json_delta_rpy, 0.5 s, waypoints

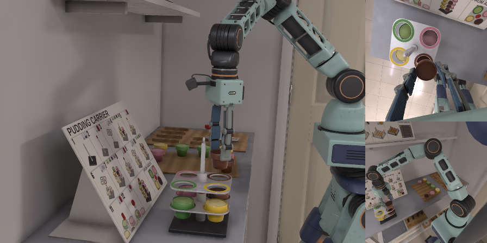R 407 355 189, 1 -1 -100, 47 -88 1, 53. Base. Camera 368 1407 474, 13 -97 -20, -99 -14 3

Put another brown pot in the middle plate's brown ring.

{"arm": {"position": {"x": -0.6, "y": 6.1, "z": -6.0}, "rotation": {"roll": 0.8, "pitch": -0.1, "yaw": 0.6}, "grip": 0.31}}
